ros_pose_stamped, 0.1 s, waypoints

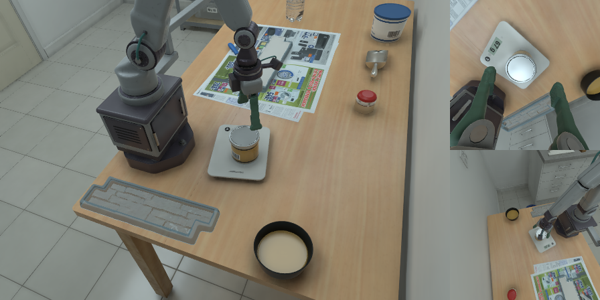R 300 41 188, 0 0 -100, 60 -80 0, 100. Camera 532 -579 750, -31 61 -73, 92 38 -8
pose: {position: {x: 0.3001, y: 0.0406, z: 0.1882}, orientation: {x: 0.949, y: 0.316, z: 0.001, w: 0.000}}
gripper: {position: 0.1000}

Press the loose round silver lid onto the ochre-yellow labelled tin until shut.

finished: true
